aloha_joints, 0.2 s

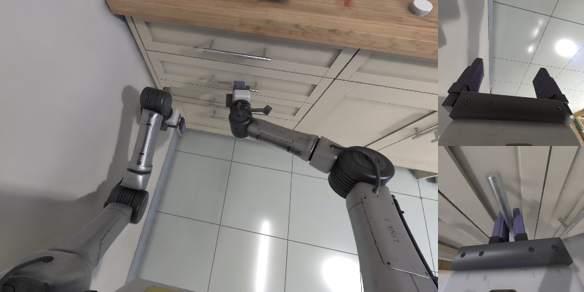R joints 64 13 -95 79 -18 -58 13, 677 26 651, 96 17 -21, -21 0 -98, 12. L joints 21 9 -5 94 11 -115 6, 517 265 551, 0 0 -100, 0 -100 0, 94. Torso joints 89. Base. Camera 218 11 1213, 36 7 -93, 19 -98 0
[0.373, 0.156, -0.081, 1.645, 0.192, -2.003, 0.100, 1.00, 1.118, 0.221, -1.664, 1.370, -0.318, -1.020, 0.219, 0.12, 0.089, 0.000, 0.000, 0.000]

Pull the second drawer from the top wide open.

[0.349, 0.156, -0.079, 1.671, 0.193, -2.010, 0.104, 1.00, 1.111, 0.232, -1.668, 1.410, -0.320, -1.050, 0.213, 0.00, 0.090, -0.025, 0.000, 0.000]
